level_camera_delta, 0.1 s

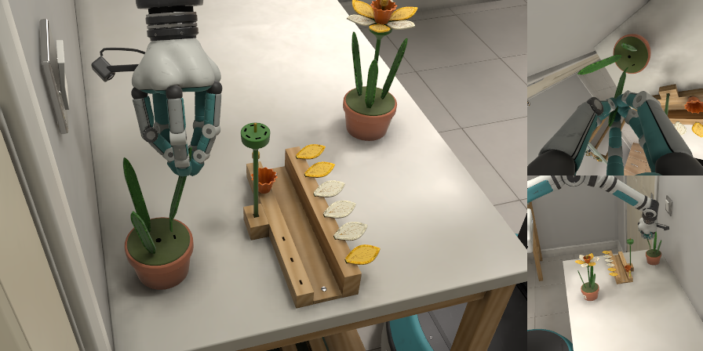R -96 515 583, 6 87 -49, 94 12 33, 0, tips 0 -7 147, 14 -3 146, 7 6 147, -5 7 148, -13 -4 146. Base. Camera 704, 0 68 74, 100 0 0

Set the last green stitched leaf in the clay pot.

R497501500498506498499t501509495i489504494m490491492r509483488l508505496
